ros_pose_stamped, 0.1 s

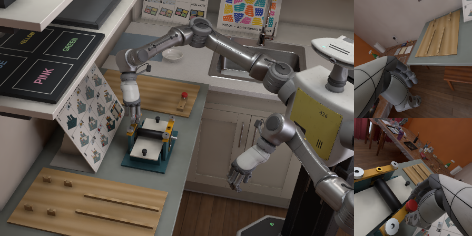R 634 -467 152, 0 -1 -100, 40 92 -1, 32, tips 15 27 134, 25 76 135, 6 75 135, -11 44 71. L 526 57 183, 0 -1 -100, -100 2 0, 30, tips 15 -28 134, 25 -74 135, 7 -73 135, -11 -74 131. Base. Camera 1345 787 1235, -48 -64 -60, -83 56 6
right_pose: {position: {x: 0.6337, y: -0.4671, z: 0.1525}, orientation: {x: 0.203, y: 0.979, z: -0.006, w: 0.002}}
right_gripper: {position: 0.0316}
right_thumb: {thumb_x: 0.0147, thumb_y: 0.0273, thumb_z: 0.1341}
right_index: {index_x: 0.0253, index_y: 0.0755, index_z: 0.1352}
right_middle: {middle_x: 0.0064, middle_y: 0.0746, middle_z: 0.1351}
right_ring: {ring_x: -0.0106, ring_y: 0.0438, ring_z: 0.0714}
left_pose: {position: {x: 0.5261, y: 0.0568, z: 0.1833}, orientation: {x: 0.698, y: -0.716, z: 0.003, w: 0.002}}
left_gripper: {position: 0.0295}
left_thumb: {thumb_x: 0.0148, thumb_y: -0.0277, thumb_z: 0.1341}
left_index: {index_x: 0.0254, index_y: -0.0737, index_z: 0.1355}
left_middle: {middle_x: 0.0070, middle_y: -0.0733, middle_z: 0.1351}
left_ring: {ring_x: -0.0112, ring_y: -0.0740, ring_z: 0.1313}
base: {forward: 0.0000, left: 0.0000, turn_left: 0.000}

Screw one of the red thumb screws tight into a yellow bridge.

right_pose: {position: {x: 0.6356, y: -0.4650, z: 0.1528}, orientation: {x: 0.030, y: 1.000, z: -0.002, w: -0.003}}
right_gripper: {position: 0.0258}
right_thumb: {thumb_x: 0.0157, thumb_y: 0.0313, thumb_z: 0.1341}
right_index: {index_x: 0.0253, index_y: 0.0765, index_z: 0.1352}
right_middle: {middle_x: 0.0064, middle_y: 0.0696, middle_z: 0.1351}
right_ring: {ring_x: -0.0105, ring_y: 0.0438, ring_z: 0.0715}
left_pose: {position: {x: 0.5269, y: 0.0578, z: 0.1828}, orientation: {x: 0.698, y: -0.716, z: 0.002, w: 0.002}}
left_thumb: {thumb_x: 0.0147, thumb_y: -0.0278, thumb_z: 0.1341}
left_index: {index_x: 0.0247, index_y: -0.0744, index_z: 0.1355}
left_middle: {middle_x: 0.0070, middle_y: -0.0726, middle_z: 0.1352}
left_ring: {ring_x: -0.0111, ring_y: -0.0740, ring_z: 0.1312}
